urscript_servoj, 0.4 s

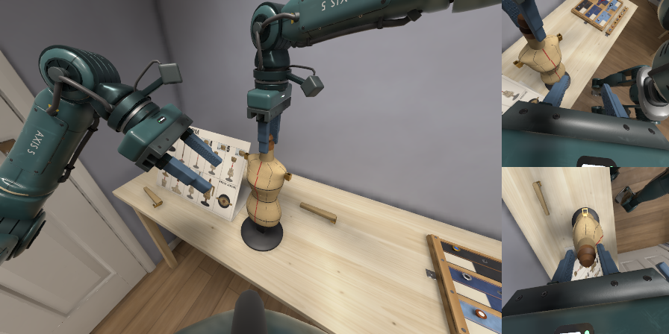R joints 139 6 -132 78 -34 79 167, 474 -45 357, -2 -2 -100, -86 51 1, 42. L joints 66 38 -33 119 -72 93 -19, 358 72 365, -7 -70 -71, -99 12 -1, 61. Torso joints 396. Base. Camera 116 0 558, 80 0 -60, -1 -100 0
servoj([2.4207, 0.1033, -2.3036, 1.3605, -0.5876, 1.3769, 2.9137]) # right
rq_move(158) # right
servoj([1.1448, 0.6645, -0.5768, 2.0696, -1.2514, 1.6228, -0.3240]) # left
rq_move(114) # left
set_torso([0.396])
set_base([0.000, 0.000, 0.0000])

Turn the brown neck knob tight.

servoj([2.3366, 0.1747, -2.1503, 1.3700, -0.7416, 1.4360, 2.1825]) # right
